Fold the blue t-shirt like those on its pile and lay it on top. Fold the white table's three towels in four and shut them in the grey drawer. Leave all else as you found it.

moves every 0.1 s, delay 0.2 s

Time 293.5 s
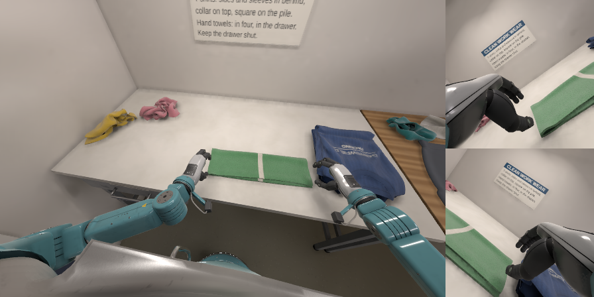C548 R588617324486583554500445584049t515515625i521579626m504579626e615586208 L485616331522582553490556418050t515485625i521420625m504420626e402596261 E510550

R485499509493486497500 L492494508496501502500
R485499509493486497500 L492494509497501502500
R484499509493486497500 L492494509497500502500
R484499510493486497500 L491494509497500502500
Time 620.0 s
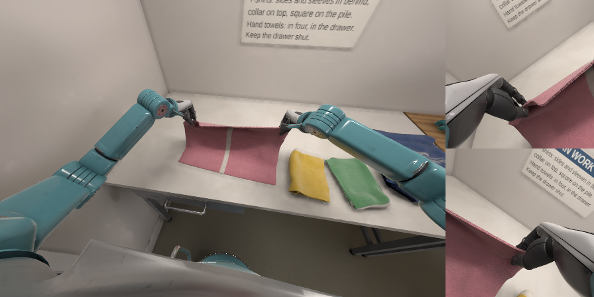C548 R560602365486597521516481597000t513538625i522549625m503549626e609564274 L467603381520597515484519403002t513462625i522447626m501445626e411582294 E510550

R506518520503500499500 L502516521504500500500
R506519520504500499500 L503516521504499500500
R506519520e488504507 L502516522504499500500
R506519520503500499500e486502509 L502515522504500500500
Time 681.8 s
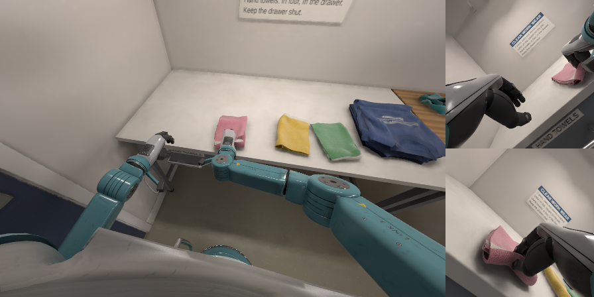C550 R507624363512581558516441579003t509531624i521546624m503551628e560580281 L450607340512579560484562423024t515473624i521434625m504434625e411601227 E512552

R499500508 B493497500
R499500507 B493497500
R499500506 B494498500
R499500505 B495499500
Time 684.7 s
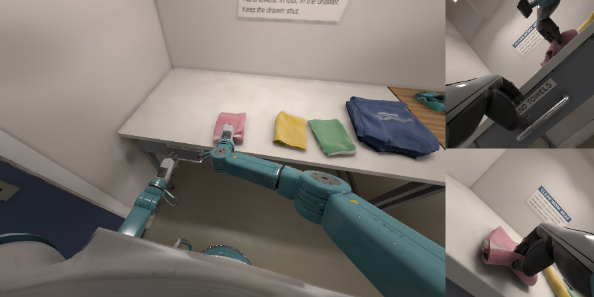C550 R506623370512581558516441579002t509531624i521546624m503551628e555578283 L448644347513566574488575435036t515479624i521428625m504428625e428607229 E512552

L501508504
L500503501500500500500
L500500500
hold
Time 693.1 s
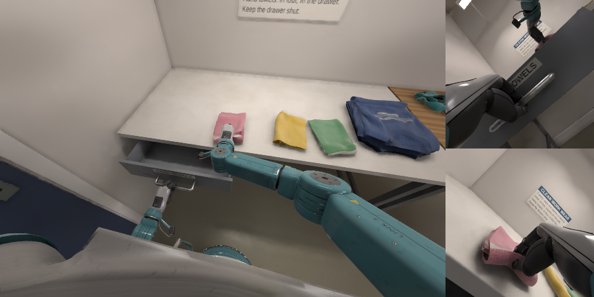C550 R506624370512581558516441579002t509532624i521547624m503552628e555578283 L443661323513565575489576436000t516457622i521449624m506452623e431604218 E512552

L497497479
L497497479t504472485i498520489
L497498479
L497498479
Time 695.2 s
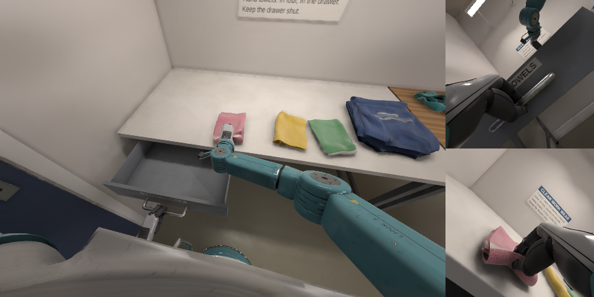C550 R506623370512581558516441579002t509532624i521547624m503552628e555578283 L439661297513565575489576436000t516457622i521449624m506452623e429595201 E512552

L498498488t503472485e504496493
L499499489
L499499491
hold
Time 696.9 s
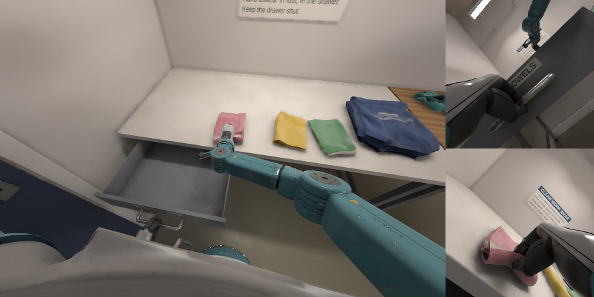C550 R506623370512581558516441579002t509532624i521547624m503552628e555578283 L436661285513565575489576436000t515457622i521449624m506452623e427590196 E512552

hold
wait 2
L500498496
L500498494e495497498
L499498491e493496498
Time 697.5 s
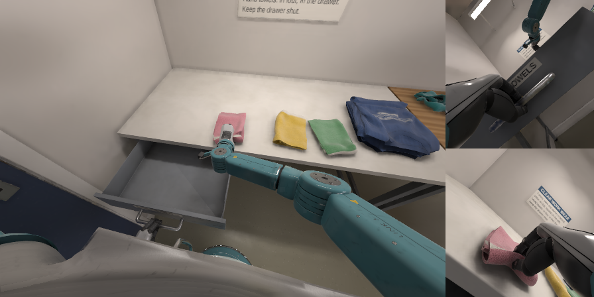C550 R506623370512581558516441579002t509532624i521547624m503552628e555578283 L436661284513565575489576436000t515457622i521449624m506452623e427590196 E512552

L499498489e493495497
L499498488e494495496
L499498488e494495496
L499498490e494495497
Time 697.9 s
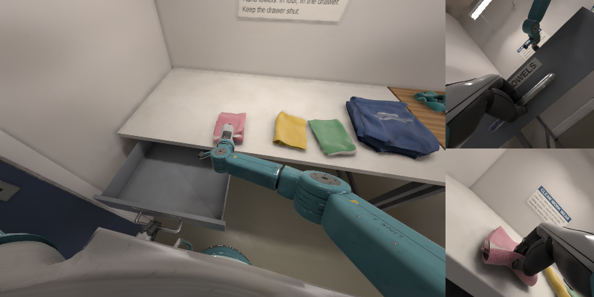C550 R506624370512581558516441579002t509532624i521547624m503552628e555578283 L436662282513564575489576436000t515457622i521449624m506452623e425589195 E512552

L499498492e495496498
Le497498499
hold
hold
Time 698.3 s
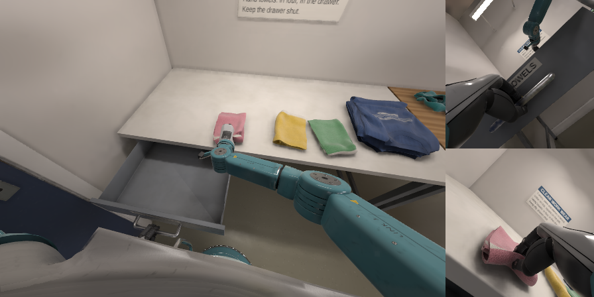C550 R506623370512581558516441579002t509532624i521547624m503552628e555578283 L435661279513565575489576436000t515457622i521449624m506452623e422587195 E512552

Lt501479490i499516492m499506496
Lt500493497i500505498m499502499
Lt500501500i500499500m500499500
Lt500501500i500499500
Lt500501500i500498500m501498500
Lt500501500i500498500m501497500
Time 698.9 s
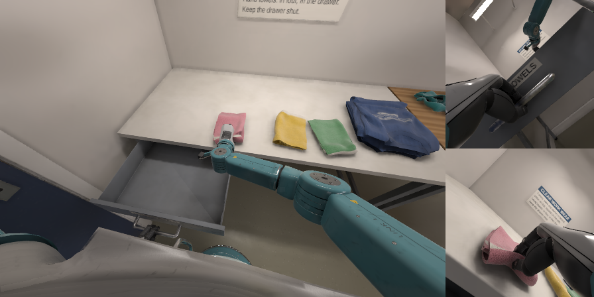C550 R506624370512581558516441579002t509532624i521547624m503552628e555578283 L435661278513564575489576436000t515459623i521448624m505452623e422587195 E512552

L500500498t500505500i500494500m501492500
Lt500514501i500485501m500485501
Lt500519501i500483501m500478501
Lt500513501i500488501m498487501
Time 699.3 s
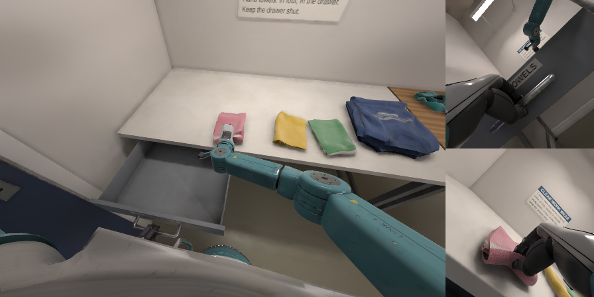C550 R506624370512581558516441579002t509532624i521547624m503552628e555578283 L435661278513564575489577437000t515461623i521444624m507448624e422587195 E512552

Lm498492501
hold
hold
hold
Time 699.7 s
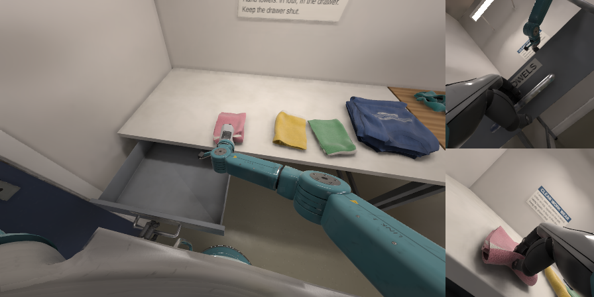C550 R506624370512581558516441579002t509532624i521547624m503552628e555578283 L435661278513564575489576436034t515477624i521429625m505429625e422587194 E512552

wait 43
R495500499 L499496494e494496497
R489499497499501500500 L498492488e489490494
R483498495499502500500 L496487483e486484491
R479498494499502501500 L496483481e486480489
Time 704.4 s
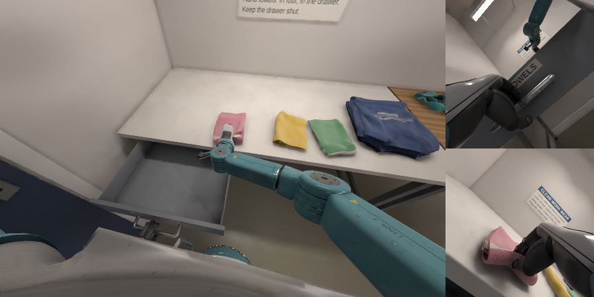C550 R505623370512581558516441579002t509532624i521547624m503552628e554578283 L435660277513564575489576436034t515478624i521429625m505429625e421586194 E512552

R481500494499502501500 L497479486499500500500e489478487
R485500494 L498476493498501500500e491476486
R488500494499500500500 L497472498497501501500e491474486
R489500494499500500500 L497471499497501501500
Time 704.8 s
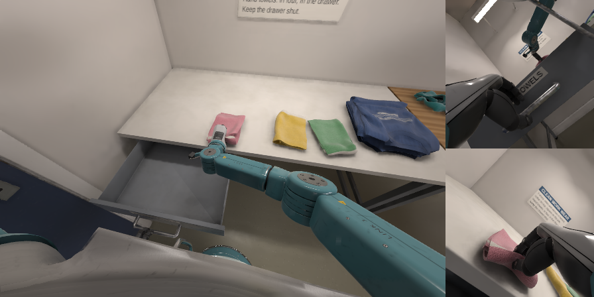C550 R498623367513582556519443580002t509532624i521547624m503552628e546577282 L434654270513565575489576436034t515478624i521429625m505429625e416578189 E512552

R490500495499500500500 L497473499497500500500
R493500496499500500500 L497477500498500500500e501478488
R495500496 L498478501499501500500e529488482
R494500496 L497477501499501500500e558493476
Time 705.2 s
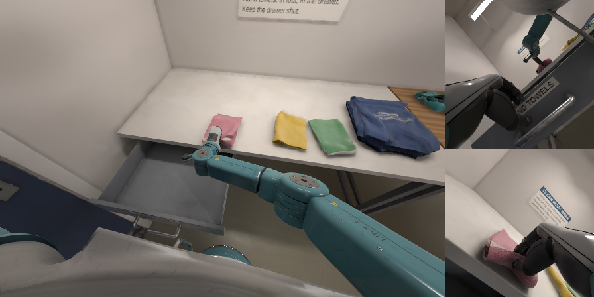C550 R493623365513583555519444580002t509532624i521547624m503552628e542577281 L433643269513569572487573433034t515478624i521429625m505429625e412566183 E512552

R494501495499500500500 L495475500497500501500e570496480
R494501494 L493475500496501501500e561498489
R494500493499500501500 L493477501496501501500e545499496
R495500493 L494480502496502500500e527498498
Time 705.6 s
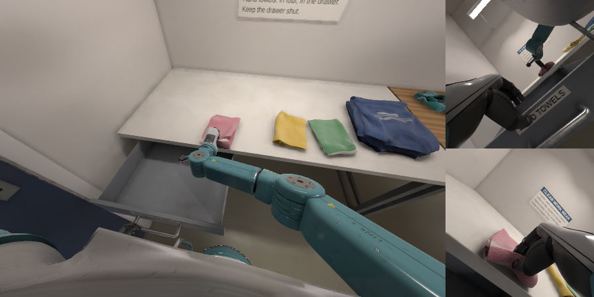C550 R490623363513583554519444581003t509532624i521547624m503552628e540577280 L431632270513571569487570430034t515478624i521429625m505428625e432562175 E512552

R497501492499500500500 L494481504497503500500e512498499
R497501492 L493482507498503501500e501499500
R497501492499499500500 L493483511498503501500e494500500
R497502492 L494484515498504500500e485501500
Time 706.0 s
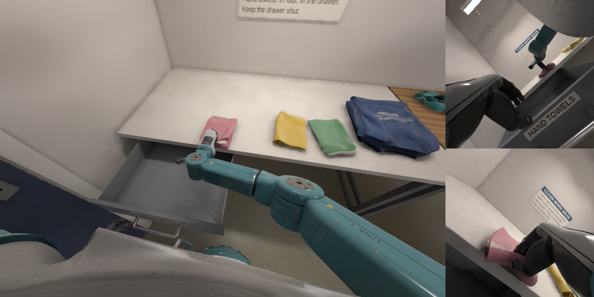C550 R488623360513584553520446582003t509532624i521547624m503552628e540578280 L428623270514575564484566427034t515478624i521429625m505428625e444561174 E512552

R497502493 L494484519498504500500e476501501
R496501493 L492484522498503501500e470501503
R497501492499500500500 L492485524498503501500e462499505
R497502491 L493486527498504501500e457501509
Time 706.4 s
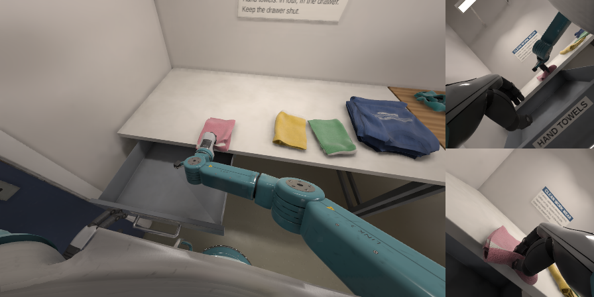C550 R487624357512584552519446582003t509532624i521547624m503552628e541579279 L425616276517578561479563425034t515478624i521429625m505428625e438561174 E512552

R497503492 L493487530498504501500e451500513
R497503492499499500500 L492489532498503501500e446499521
R498502492 L492490534498503501500e447499525
R498502492 L492491536498504501500e451503530
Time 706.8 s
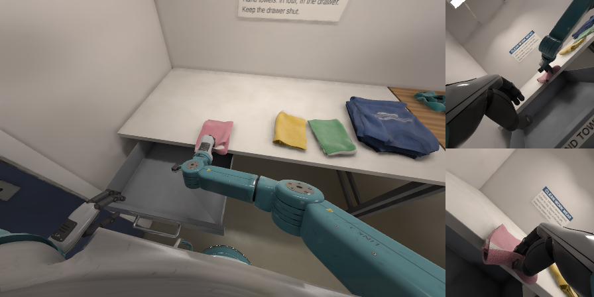C550 R486625354512585552519447583003t509532624i521547624m503552628e541581278 L423611286519580557475561425034t515478624i521429625m505428625e419561178 E512552

R498503492 L491493538498504501500e454505535
R498503493499500501500 L492494535498503501500e462504535
R499502495 L494496528e473502528
R500501496 L497498517500501500500e485502517
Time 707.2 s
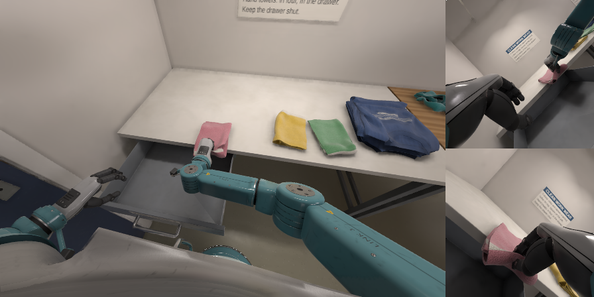C550 R485625350512585551518448583003t509532624i521547624m503552628e542582277 L419606302522582553469557424034t515478624i521429625m505428625e397562191 E512552

L499499507e494501507
L500500502500500500500e499501501
L500500500e501501499
Le501501499
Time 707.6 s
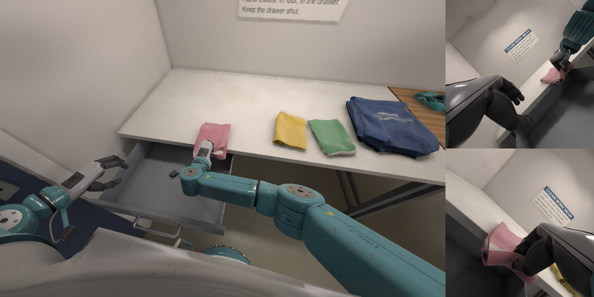C550 R485626348511586550519449584003t509532624i521547624m503552628e542583277 L417605310523583552467556424034t515478624i521429625m505428625e389563199 E512552

hold
hold
R499502497
R499504493499499500500e501506494
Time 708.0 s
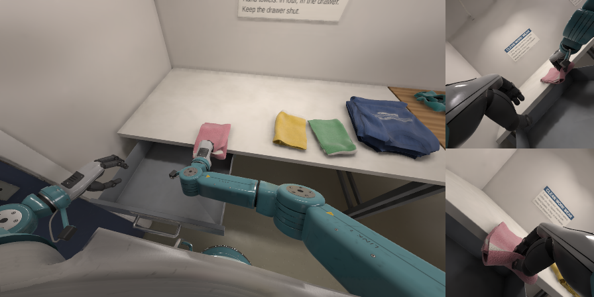C550 R485626348511586550519449584003t509532624i521547624m503552628e542582277 L417605310522583551467556424034t515478624i521429625m505428625e389563199 E512552

R499507488e502510490
R499509486498500500500e502511490
R498510485498500500500e502509493
R498510485498499500500e502507494
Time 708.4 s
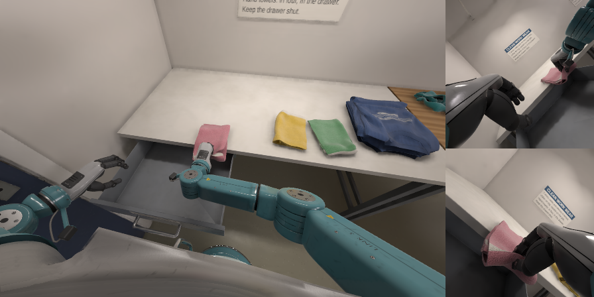C550 R485628345511586550518449584003t509532624i521547624m503552628e543585275 L417605310522583552467556424034t515478624i521429625m505428625e390563199 E512552

R498511485e502506493
R499511485498499501500
R499511486497500501500e502509490
R499512486497500500500e500511487
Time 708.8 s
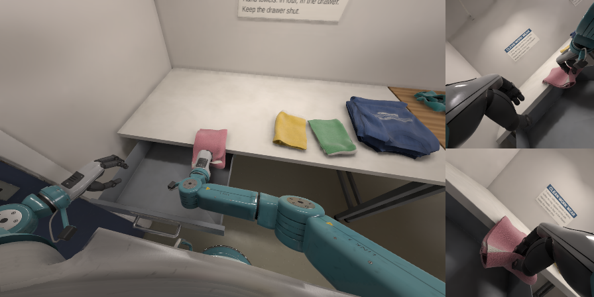C550 R484632338510587547517451586003t509532624i521547624m503552628e543588272 L417605310522583552467556424034t515478624i521429625m505428625e389563199 E512552

R498512487497499500500e500510488
R498512487497499501500e501507491
R499512487497499501500
R499513487497500501500
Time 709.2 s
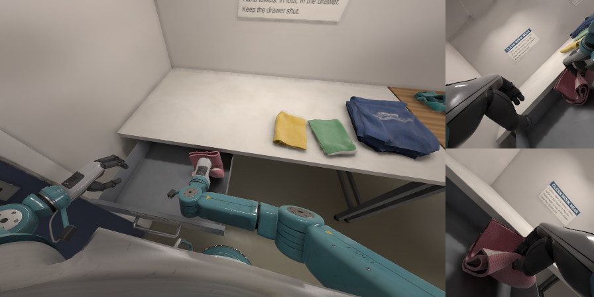C550 R483637332509589544517455588003t509532624i521547624m503552628e544592267 L417605310522583551467556424034t515478624i521429625m505428625e389563199 E512552

R499514488497500501500
R498513488496499500500
R499513487496499500500
R499513487496500501500e501501499
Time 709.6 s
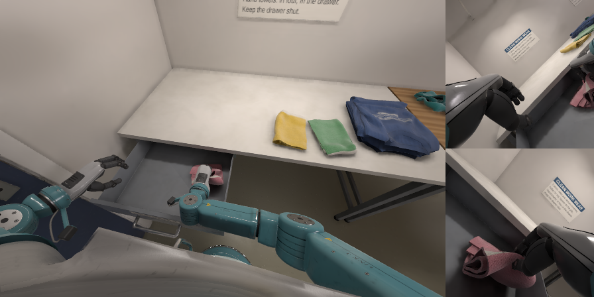C550 R483643327507591540517459590003t509532624i521547624m503551628e544595264 L417605310522583551467556424034t515478624i521429625m505428625e389563199 E512552

R499513488496500501500e501500500
R498512488496499501500e501500501
R498512487495499501500e500501499
R499512487495500501500e500500500
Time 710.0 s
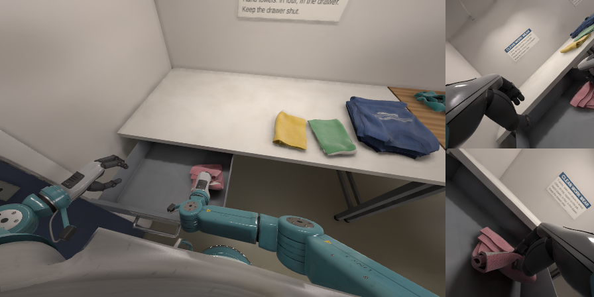C550 R482649321507593535517464592003t509532624i521547624m503551628e544596263 L417605310522583552467556424034t515478624i521429625m505428625e389563199 E512552

R498512487495500501500e499499502
R498512487496500501500e499499501
R498511487496500501500e499499501
R498511486495500501500e499498502
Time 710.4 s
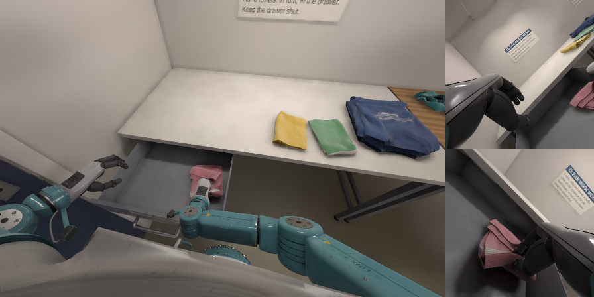C550 R482654316505596529517471594003t509531624i521546624m503551628e544596263 L417605310522583551467556424034t515478624i521429625m505428625e389563199 E512552

R499508489496500500500e499498503
R499506492497500500500e500498502
Re500499502
R500501498
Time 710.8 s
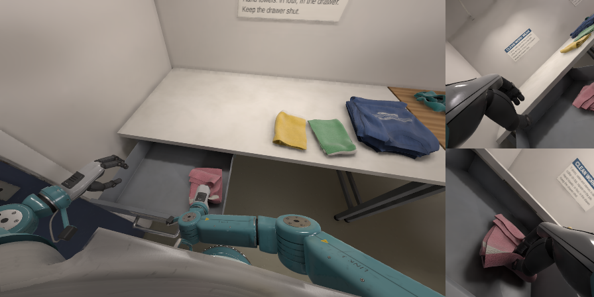C550 R481658310504597523517476596003t509531624i521546624m503551628e544595263 L417605310522583551467556424034t515478624i521429625m505428625e389563199 E512552

hold
hold
hold
hold
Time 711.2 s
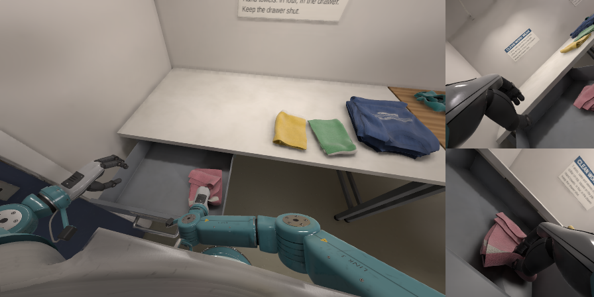C550 R481659309504597522517478596003t509531624i521546624m503551628e544595264 L417605310522583551467556424034t515478624i521429625m505428625e389563199 E512552

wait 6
R500495501
R500490503e504501500
R501485505e506502498
R501481506e507503497
R501478507e506503497
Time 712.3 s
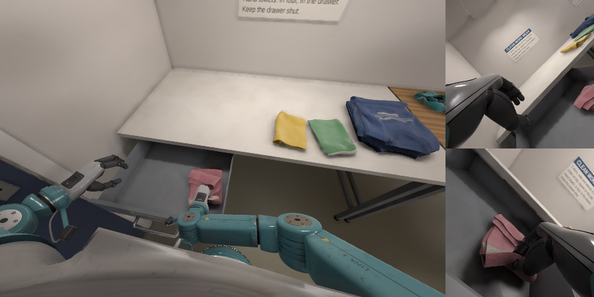C550 R481656309504598522517478596003t509531624i521546624m503551628e545595264 L417605310522583551467556424034t515478624i521429625m505428625e389563199 E512552

R502479507499500500500e505503497
R502480508e504502498
R502480509e503499501
R502480510
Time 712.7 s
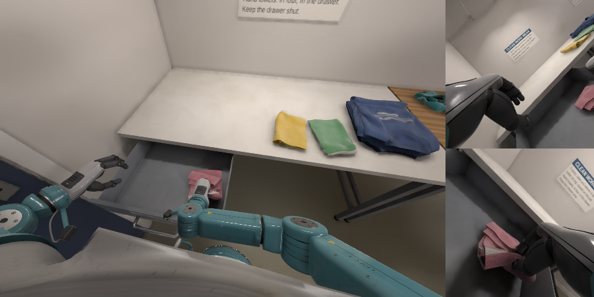C550 R482647312504598521517479596003t509531624i521546624m503551628e547596263 L417605310522583552467556424034t515478624i521429625m505428625e389563199 E512552

R502480510
R502480511499500500500
R502481511e503491514
R502480512499500500500e503489515
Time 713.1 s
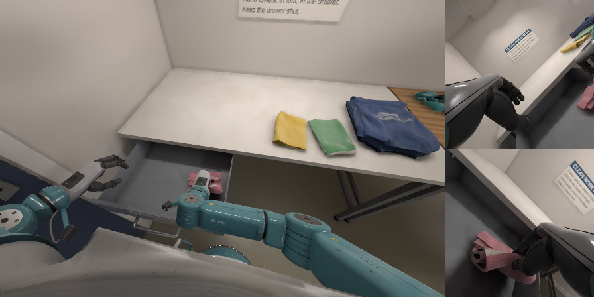C550 R482639317504598521517479596003t509531624i521546624m503551628e548595264 L417605310522583552467556424034t515478624i521429625m505428625e390563199 E512552

R503481512499500500500e503490512
R502481512e502491510
R503481513499500500500e503488514
R503482515e504484518
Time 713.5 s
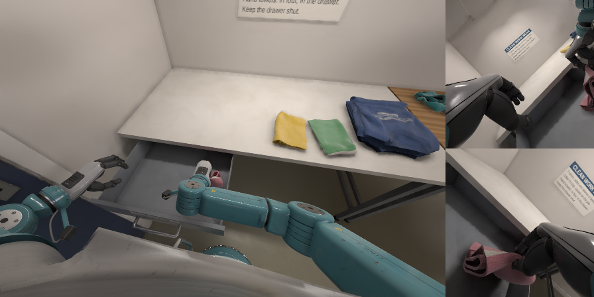C550 R483631322503598519517480597003t509531624i521546624m503551628e549591270 L417605310522583552467556424034t515478624i521429625m505428625e389563199 E512552

R503482516499500500500e504481519
R503484515e504481517
R503485515499500501500e503484514
R503486516e503484513
